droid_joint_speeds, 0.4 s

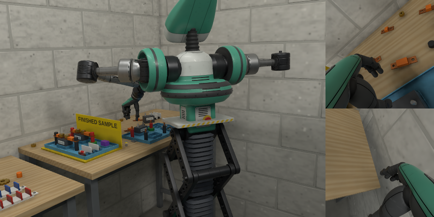R joints 81 97 -81 129 -118 61 -131, 417 -372 192, 0 0 -100, 98 -17 0, 96, tips 15 -12 123, 21 106 124, 4 106 125, -13 107 122, -28 104 102. L joints 94 58 -112 132 41 -86 111, 405 194 99, 0 0 -100, -88 -48 1, 56, tips 15 -11 124, 24 -82 125, 6 -83 126, -10 -40 66, -21 -39 59. Torso joints 325. Base. Camera -1257 651 502, 91 -36 -20, -37 -93 -3

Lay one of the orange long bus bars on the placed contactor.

[0.00, 0.00, 0.00, 0.00, 0.00, 0.00, 0.00, 0.00, 0.000, 0.000, 0.000, 0.000, 0.000, 0.000, 0.000, 0.000, 0.000, 0.000, 0.000, 0.000, 0.000, 0.000, 0.000, -0.06, 0.23, -0.04, -0.56, -0.07, 0.67, -0.56, 0.41, 0.000, 0.000, 0.000, 0.000, 0.000, 0.000, 0.000, 0.000, 0.000, 0.000, 0.000, 0.000, 0.000, 0.000, 0.000, -0.001, 0.000, 0.000, 0.000]
